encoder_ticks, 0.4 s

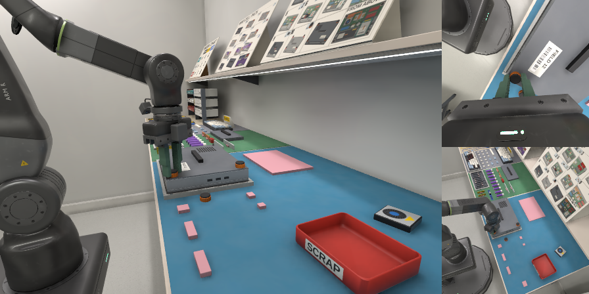R joints -9 4 108 0 68 61, 362 -16 64, 0 1 -100, 79 61 1, 24. Torso joints 257. Base. Camera 322 -582 256, 27 93 -24, 96 -29 -3
1943,2091,3276,2051,2822,2747,24,257,0,0,2048

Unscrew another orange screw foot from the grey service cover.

1942,2091,3276,2051,2823,2109,15,257,0,0,2048
